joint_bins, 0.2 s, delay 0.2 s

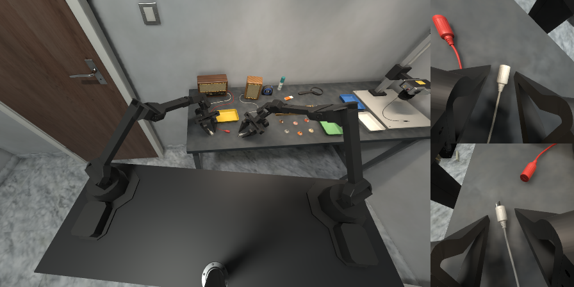R joints 30 44 81 48 63 64, 428 -104 11, -31 59 -75, 87 49 3, 38. L joints 36 57 51 31 86 68, 426 74 13, -46 -30 -84, -60 80 5, 36. Camera -136 6 696, 58 5 -82, 8 -100 0

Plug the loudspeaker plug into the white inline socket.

128 128 128 129 127 125 22 128 128 128 128 128 128 17
